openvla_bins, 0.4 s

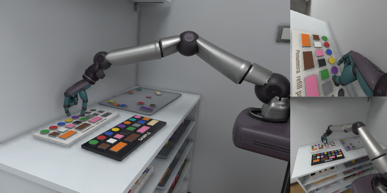R -281 64 930, -5 96 26, -93 5 -37, 23, tips 15 20 125, 16 73 126, 7 44 64, -10 42 57, -22 41 51. Base. Camera 362, 5 -96 -27

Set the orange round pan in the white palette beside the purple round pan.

149 105 171 126 175 141 65 128 129 128 128 128 128 127 128 132 128 128 131 128 127 131 128 128 128
